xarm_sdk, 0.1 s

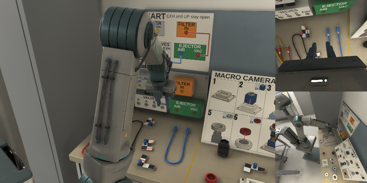R 511 194 1005, 31 12 -94, 34 -94 0, 29. Base. Camera -175 -371 1490, 62 65 -43, 71 -70 -4
arm.set_servo_cartesian([511.0, 193.7, 1005.2, -179.9, -19.5, 19.9])
arm.set_gripper_position(223)
base.move(0.0, 0.0, 0.0)

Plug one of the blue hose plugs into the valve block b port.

arm.set_servo_cartesian([549.8, 180.1, 971.8, -180.0, -24.0, 23.9])
base.move(-0.1, 0.0, 0.0)
